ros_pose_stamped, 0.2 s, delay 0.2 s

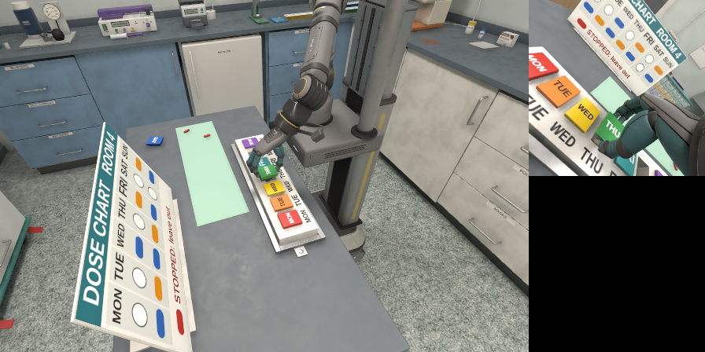R 352 324 60, 2 0 -100, 100 0 2, 41, tips 13 13 104, 17 66 105, 3 66 105. Base. Camera 523 845 536, -22 -71 -67, -95 32 -2
pose: {position: {x: 0.3518, y: 0.3235, z: 0.0602}, orientation: {x: 0.709, y: 0.705, z: 0.008, w: 0.006}}
gripper: {position: 0.0406}
thumb: {thumb_x: 0.0127, thumb_y: 0.0128, thumb_z: 0.1044}
index: {index_x: 0.0175, index_y: 0.0659, index_z: 0.1053}
middle: {middle_x: 0.0032, middle_y: 0.0661, middle_z: 0.1055}
base: {forward: 0.0000, left: 0.0000, turn_left: 0.000}

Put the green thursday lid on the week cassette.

pose: {position: {x: 0.3511, y: 0.3202, z: 0.0529}, orientation: {x: 0.706, y: 0.709, z: 0.001, w: 0.009}}
gripper: {position: 0.0260}
thumb: {thumb_x: 0.0139, thumb_y: 0.0339, thumb_z: 0.1002}
index: {index_x: 0.0178, index_y: 0.0526, index_z: 0.1033}
middle: {middle_x: 0.0036, middle_y: 0.0580, middle_z: 0.1042}
base: {forward: 0.0000, left: -0.0001, turn_left: 0.000}
